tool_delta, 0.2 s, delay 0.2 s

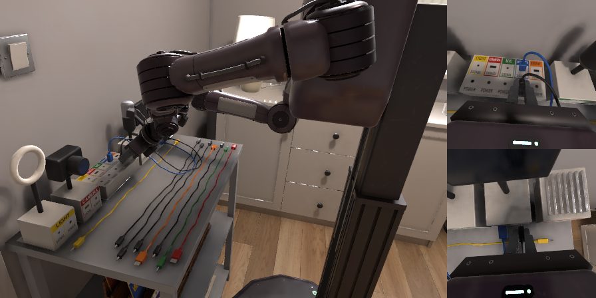R -198 518 1106, -39 91 10, 25 0 97, 11. L -297 496 887, -70 69 18, 25 0 97, 11. Base. Camera 567, 2 45 89, 100 -5 0

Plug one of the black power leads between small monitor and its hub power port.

R514500504500502500489 L484499512500497501489 B500500500
